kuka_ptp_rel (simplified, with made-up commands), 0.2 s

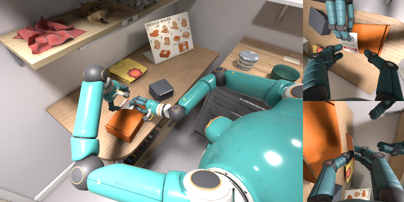R joints 82 23 -82 105 -5 -73 90, 527 142 957, 86 42 -29, 25 14 96, 0, tips 0 -5 144, 12 7 146, -12 7 146. L joints 67 54 -24 94 85 -100 -17, 531 199 1014, 12 -36 -92, -44 82 -38, 52, tips 0 35 145, 12 -34 146, -12 -34 146. Torso joints 465. Base. Camera 61 383 1582, 52 -40 -76, -59 -81 2

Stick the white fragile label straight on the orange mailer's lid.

R: PTP_REL {A1 -0.03, A2 0.15, A3 0.03, A4 0.02, A5 -0.01, A6 0.13, A7 -0.01}
L: GRIP(52.5)
